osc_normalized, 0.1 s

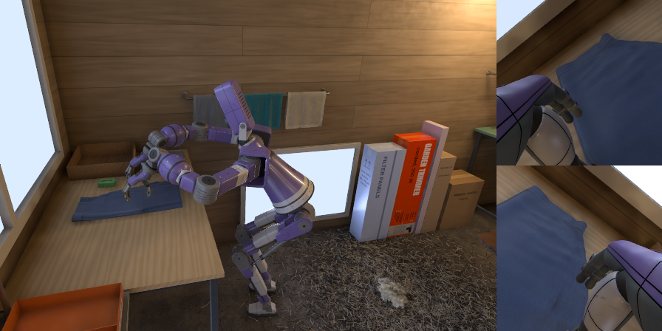R 651 157 82, 0 0 -100, 95 33 0, 70, tips 15 4 124, 21 89 125, 4 89 125, -12 90 121. L 592 331 81, 0 0 -100, -95 -32 0, 70, tips 15 -4 125, 21 -90 126, 4 -89 126, -12 -89 122. Base. Camera 26 1645 837, 5 -91 -40, -100 -6 2

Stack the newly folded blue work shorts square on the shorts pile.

[0.020, 0.001, -0.053, 0.000, 0.000, 0.000, -0.46, 0.000, 0.000, 0.000, 0.000, 0.000, 0.000, 0.000, 0.000, 0.000, 0.000, 0.000, 0.000, 0.019, -0.002, -0.050, 0.000, 0.000, 0.000, -0.46, 0.000, 0.000, 0.000, 0.000, 0.000, 0.000, 0.000, 0.000, 0.000, 0.000, 0.000, 0.000, 0.000, 0.000, 0.000]
